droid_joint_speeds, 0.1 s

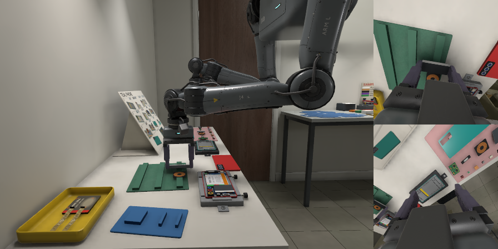R joints -15 7 -6 127 13 -112 25, 330 -250 163, 0 0 -100, -50 -87 1, 94. L joints 1 -1 -17 89 -25 -91 -46, 406 96 29, 0 0 -100, -100 -3 0, 67. Torso joints 559. Base. Camera 377 775 273, 0 -99 -17, -100 0 -3

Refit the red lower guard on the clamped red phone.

[-0.01, 0.00, 0.00, 0.00, 0.00, 0.00, 0.00, 0.00, -0.27, -0.04, 0.16, 0.48, -0.08, -0.25, -0.09, 0.36, 0.000, 0.000, 0.000, 0.00]
